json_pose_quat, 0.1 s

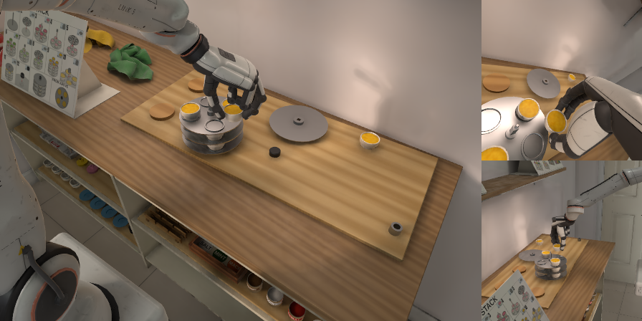R 623 45 1007, 2 -1 -100, 70 -71 3, 43, tips 21 34 176, 34 101 178, 9 95 177, -15 60 79, -31 59 73. Base. Camera 55 -348 1514, 60 39 -70, 55 -83 1
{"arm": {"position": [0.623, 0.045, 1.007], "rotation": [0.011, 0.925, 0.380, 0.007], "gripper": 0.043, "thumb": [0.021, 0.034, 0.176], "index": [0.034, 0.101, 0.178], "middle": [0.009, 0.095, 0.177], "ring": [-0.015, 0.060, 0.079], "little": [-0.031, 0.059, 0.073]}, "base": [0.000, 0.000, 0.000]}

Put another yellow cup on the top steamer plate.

{"arm": {"position": [0.609, 0.084, 1.010], "rotation": [0.004, 0.924, 0.382, 0.002], "gripper": 0.028, "thumb": [0.024, 0.047, 0.173], "index": [0.033, 0.092, 0.176], "middle": [0.009, 0.092, 0.176], "ring": [-0.015, 0.061, 0.079], "little": [-0.031, 0.059, 0.072]}}
